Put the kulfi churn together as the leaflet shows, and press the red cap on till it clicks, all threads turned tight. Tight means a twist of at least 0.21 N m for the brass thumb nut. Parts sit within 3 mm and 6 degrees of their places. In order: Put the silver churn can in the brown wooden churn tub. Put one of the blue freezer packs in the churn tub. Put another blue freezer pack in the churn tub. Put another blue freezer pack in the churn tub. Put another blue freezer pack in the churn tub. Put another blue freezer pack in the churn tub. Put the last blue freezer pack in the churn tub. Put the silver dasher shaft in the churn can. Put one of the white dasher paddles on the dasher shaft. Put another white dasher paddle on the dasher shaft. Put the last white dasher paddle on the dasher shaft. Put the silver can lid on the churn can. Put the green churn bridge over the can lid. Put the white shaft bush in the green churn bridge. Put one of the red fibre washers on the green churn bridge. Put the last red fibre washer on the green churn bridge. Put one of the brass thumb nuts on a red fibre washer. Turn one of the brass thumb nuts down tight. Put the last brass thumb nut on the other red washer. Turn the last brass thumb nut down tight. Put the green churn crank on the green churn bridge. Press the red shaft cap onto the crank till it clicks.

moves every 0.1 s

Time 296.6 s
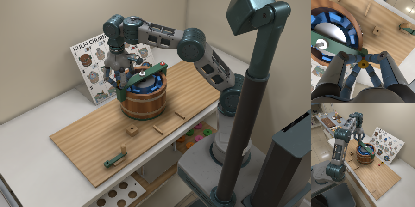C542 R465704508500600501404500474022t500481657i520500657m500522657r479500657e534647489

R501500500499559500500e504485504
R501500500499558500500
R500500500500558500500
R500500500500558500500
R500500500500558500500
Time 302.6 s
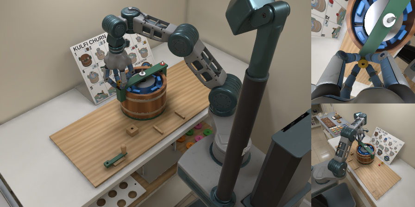C542 R465704508500600500543500409028t500476658i523500658m500524658r477500658e528648498

R500500500500559500500t500514494i483500491m500481491r518500491
R500500500500560500500t500525486i467500478m500465478r534500477
R500500500500560500500t500530480i458500467m500456467r543500466
R500500500501560501500t500528482i460500470m500458469r541500469
R500499500501560501500t500529482i459500469m500457468r542500469
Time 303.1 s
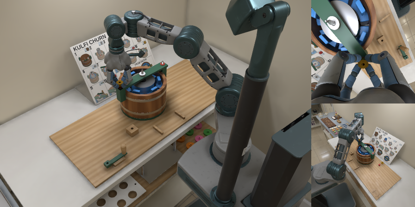C542 R465704508500600500430500428022t500480656i520500657m500521657r479500657e532648495

R500499500500560500500i459500468m500457467r542500468
R500499500500561500500
R500499500500561500500
R500499500500560500500e501502493
R500499500500560500500e499504496
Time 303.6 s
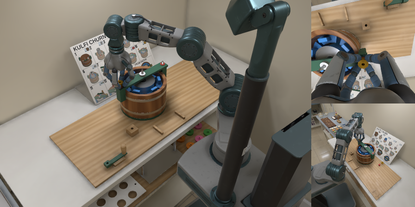C542 R465704508500600500405500532022t500480656i520500657m500521657r479500657e534647492

R500499501500560500500e500505499
R500499501500560500500e500503501
R500499501500560500500
R501499501500560500500
R500499500500558500500
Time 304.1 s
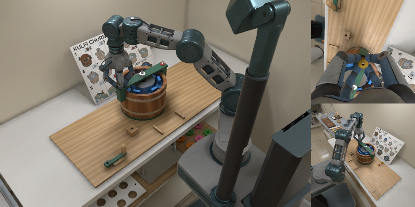C542 R464705508500600500486500599022t500480656i520500657m500521657r479500657e534649490

R500499500500556500500e502491500
R501499500500557500500
R501499501500559501500
R501499501500560500500
R501499500500560500500e501498500
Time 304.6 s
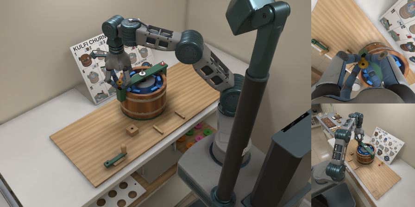C542 R464705508500600500581500559022t500480656i520500656m500521657r479500657e532649488

R501499501500558500500e506494505
R501499500500556500500
R501499500500541500500
R501499500500519500500e496501496
hold
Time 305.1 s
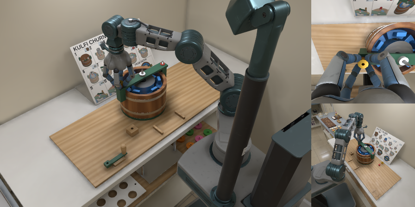C542 R464705508500600500600500493022t500480657i520500656m500521657r479500657e532649488

Rt500527483i462501472m500460470r539501472
Rt500521488i469501480m500466478r532501480
Rt500516491i476501486m500474485r524501486
R501499500500497500500t500505498i493500497m500492497r508500497
R501499500500493500500t500499500i501500500m500501500r499500500
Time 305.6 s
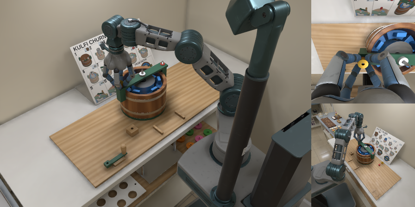C542 R464704508500600500600500496024t500478657i521500657m500521657r478500657e532648488

R501499500500486500500t500497500i503500500m500503500r497500500
R501500500500476500500t500496499i504500499m500505499r496500499
R500500500500459500500
R500500500500446501500t500498500i502500500e505503508
R500499500500441501500m500501500r499500500
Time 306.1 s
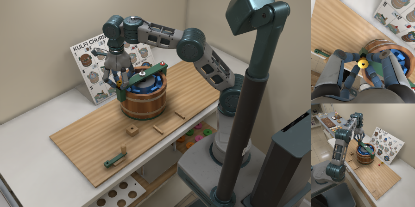C542 R465705507500600500580500560033t500474656i525500656m500526656r474500657e534648490

R501499501500440500500t500499501i502500501m500501501r499500501
R500500501500440500500r499500501
R499502500500440500500t500499501m500501501r499500501
R500501499500440500500t500499500r499500500
R501501500500440500500i501500500
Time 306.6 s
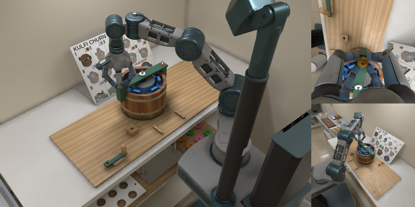C542 R465704508499600501481499598036t500473657i527500657m500528657r473500657e534649494

R501501500499440499500e491496510
R500501500499440499500
R499501500499440499500
R500500500500440500500
R500500500500440500500
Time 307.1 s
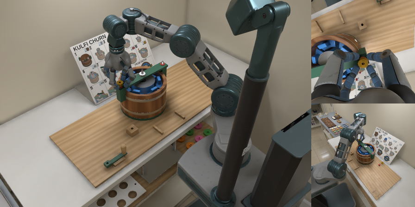C542 R464704508499600500407499536036t500472657i528500657m500528658r472500657e529649498

R501501500500440499500
R500501499500440499500e492499502
R500500500500440499500e495500501
R501500500500440500500e498499501
R500500500500440500500e500500500
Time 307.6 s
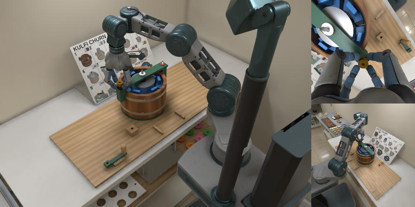C542 R465704508500600500426500432036t500472657i528500657m500528658r472500657e526648499

R500500500501440500500e502500499
R500499500501440500500e501500499
R500499500500440500500e499501500
R500500500500439500500e500500500
R500500500500439500500e500500500
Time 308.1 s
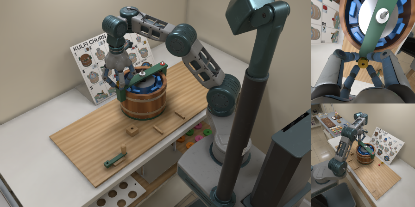C542 R465705508500600500539500408036t500472657i528500657m500528658r472500657e526648499

R500499500501445500500e501500499
R500499500501467500500
R500500500500488500500
hold
hold
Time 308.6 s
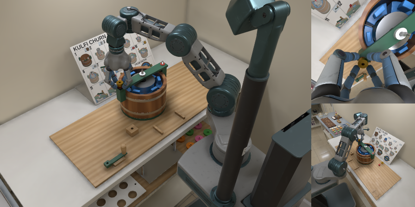C542 R465704508500600500572500431036t500472657i528500657m500528658r472500657e526648499

R500500500500501500500m500499500r501500500
R500500500500503500500t500504500i496500500m500495500r505500500
R500500500500506500500
R500500500500514500500t500504500m500495500
R501500500500523500500t500504500i496500500m500495500r505500500
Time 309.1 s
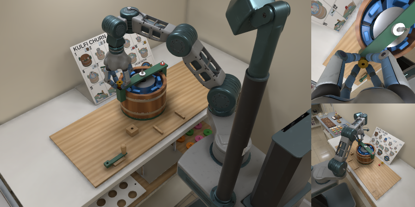C542 R465705508500600500561500421028t500476657i524500657m500523658r476500657e526648499

R501500500500538500500t500504500i496500500m500499500r505500500
R500500500500552500500t500499500i496500500r500500499
R500500501500559500500t500505498i493500497m500491496r509500496
R500500500501561500500t500517491i476500486m500472485r526500485
R500499500501561500500t500527484i462500473m500458471r541500472
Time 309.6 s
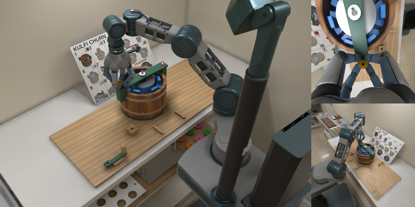C542 R465705508501600500467500405023t500479657i521500657m500521657r479500657e531648497

R500499500500560501500t500530481i458500468m500455466r544500467
R500499500500560501500
R500499500500560500500t500528482m500456466
R500499500500560500500
R500499500501560500500
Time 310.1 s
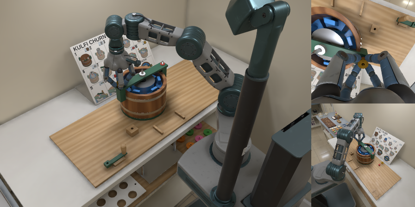C542 R464705508500600500401500488022t500480656i520500656m500520657r479500657e534648493

R501499500501560500500
R501499501500560500500
R501499501500560500500
R500499500500560500500
R501499500500560500500e500496498
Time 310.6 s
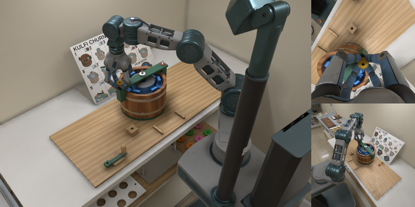C542 R464705508500600500445500584022t500480656i520500656m500520657r479500657e534649490

R501499500500560500500e502503506
R501499500500561500500e501507507
R501499501500561500500e499508503
R501499500500560500500e499503501
R501499500500560500500
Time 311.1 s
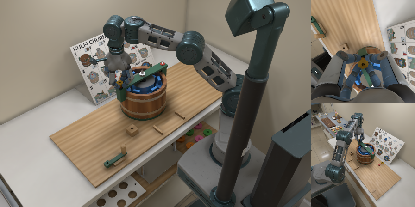C542 R464705508500600500551500586022t500479656i520500656m500520657r479500657e534651491

R501499500500560500500
R501499500500560500500
R500499500500559500500e501503504
R500499500500555500500
R501499500500538500500
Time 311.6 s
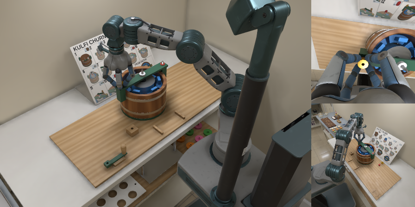C542 R464705508500600500600500500022t500480656i520500656m500520657r479500657e533649490

R501499500500516500500
hold
Rt500525485i462500472m500459470r540500471
Rt500528483i459500468m500456466r543500467
R501499500500498501500t500516492i474500485m500473484r526500485
R501499500500496501500t500502499i497500499m500497499r503500499
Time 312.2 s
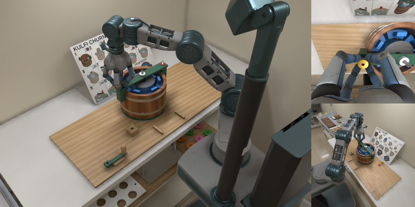C542 R465705508500600500600500494022t500479656i520500656m500520657r479500657e534650490

R501499500500491500500t500498500i502500500m500502500r498500500
R500499500500483500500t500496500i504500500m500504500r496500500e499492496
R500499500500471500500m500504499
R500500500501455500500
R501501500500445500500t500500499i501500500m500501500
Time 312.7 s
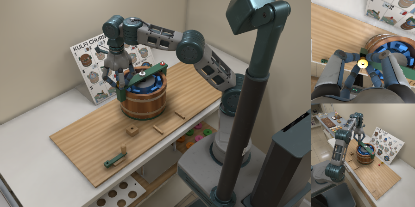C542 R465705508500600500593500537031t500475656i524500657m500525657r475500657e534648490

R500500499500442500500t500500499i502500500m500502500r498500500
R500499500500441500500t500499500m500502500
R500500501500441500500t500498501i502500500m500502500
R500501501500441500500r499500500
R500501500500440500500t500498501r499500500
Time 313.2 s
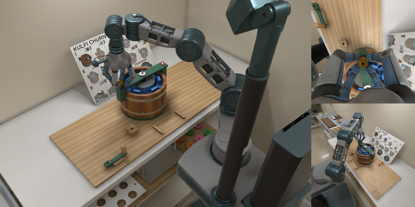C542 R465705508500600501510499599034t500474657i527500657m500527657r473500657e534650493

R500501499500440500500i501500500
R500501500499440500500
R500501500499440499500
R500500500500440499500
R501500500500440499500
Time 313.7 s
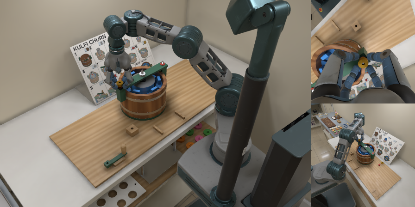C542 R465705508500600501415499552036t500472657i527500657m500527657r472500657e531649497

R500500500500440500500
R500501500500440500500
R500501500500440499500
R500501500500440499500
R500500500500440499500e497498500
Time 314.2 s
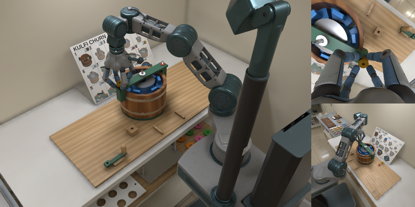C542 R464705508499600500416500446036t500472657i528500657m500527657r472500657e526649499

R501500500500440499500e500499499
R501499499500440500500e501499499
R499500500500440500500e502499499
R500500500501440500500
R501499500501440500500e499501500
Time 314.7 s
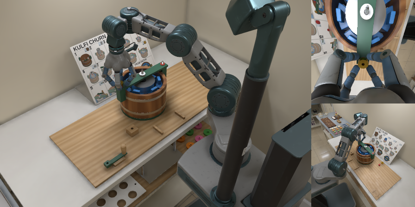C542 R465705508500600500511500401036t500472657i528500657m500527657r472500657e526649499

R500500500500440500500e501500500
R500500500500449500500e503499499
R500499500500471500500
hold
hold
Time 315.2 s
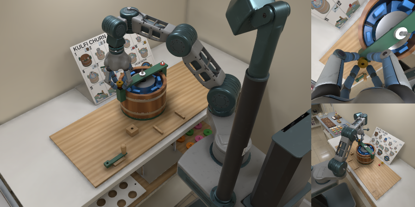C542 R465705508500600500572500431036t500472657i528500657m500527657r472500657e526648499

hold
R500500501500503501500t500503500i498500500m500497500r503500500
R500500500500506501500t500509500i491500500m500496500r505500500
R500500500500513500500t500504500m500496500
R500500500500523500500t500504500i496500500m500496500r505500500
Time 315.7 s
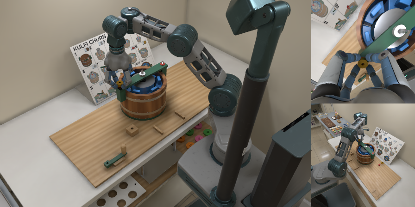C542 R465705508500600500565500424028t500477658i522500657m500524657r476500658e527649499

R500500500500539500500t500498500i501500500m500496500r501500500
R500500500500552500500t500501500i499500500m500499500
R500500500500559500500t500512495i481500491m500483492r518500491
R500500500500560500500t500524487i465500478m500467479r535500478
R500500500500560500500t500530480i455500465m500456466r544500466
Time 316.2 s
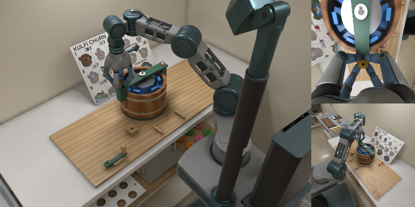C542 R465705508500600500489500401024t500479657i521500657m500522657r478500657e531649497

R500499500500560500500i457500466m500458467r543500467
R500499500500561501500t500528482i457500467m500458468r542500468
R500499500501561501500
R500499500501560500500
R500499500500560500500
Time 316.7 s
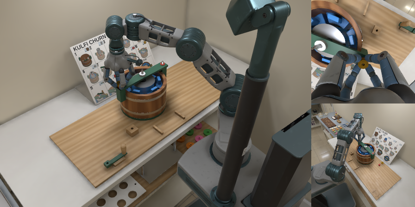C542 R465705508500600500403500477022t500480656i520500657m500521656r479500656e534649493

R500499500500560500500
R500499501500560500500e499502497
R500499501500560500500e499503500
R500499501500560500500e500502502
R500499501500556500500e500502502
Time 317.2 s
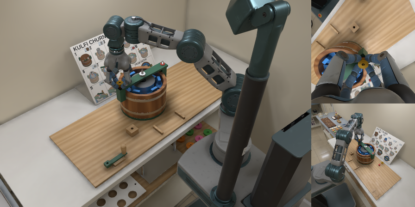C542 R465705507500600500436500577022t500480656i520500657m500521656r479500656e534649491

R500499501500552500500
R501499501500553500500
R501499501500557500500
R501499501500559500500e502489500
R501499501500560500500e505485504
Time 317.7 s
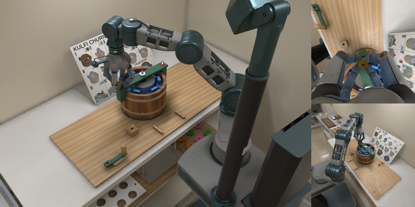C542 R464705508500600500532500595022t500480656i520500657m500521656r479500656e533648489

R501499501500561500500e504489502
R501499501500561500500
R501499501500561500500
R501499501500560501500
R501499500500545501500
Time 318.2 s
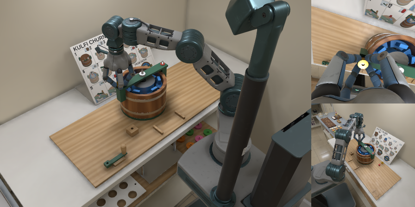C542 R464705508500600500599500512022t500480656i520500657m500521656r479500657e533649489

R501499500500521500500
Rt500527483i457501466r542501468
Rt500525485i460501470m500461472r539501472
Rt500520490i467501478m500468480r532501480
R501499500500499500500t500514493i476501486m500477487r523501487
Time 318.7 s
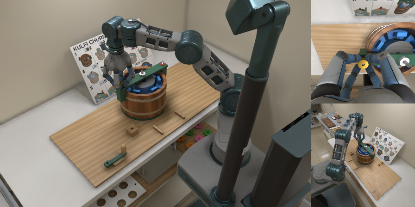C542 R464705508500600500600500493022t500480656i520500657m500521656r479500657e532649488

R501499500500497500500t500504498i493500497m500493497r507500497
R501499500500493500500t500499500i501500500m500501500r499500500
R501499500500486500500t500497500i503500500m500503500r497500500
R501499500500477500500t500497500i503500500m500504500r497500500
R501500500500461500500t500498499
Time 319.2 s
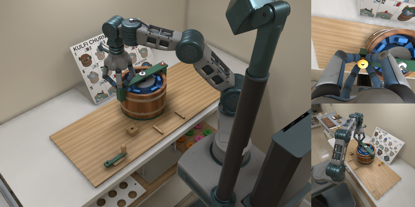C542 R465705508500600500599500514029t500476657i523500657m500524657r475500657e533648489

R500500500500448500500m500502500e503504505
R500499500500442500500
R500499500500442500500
R499499500500442500500t500499501i502500500r499500500
R500501500500442500500
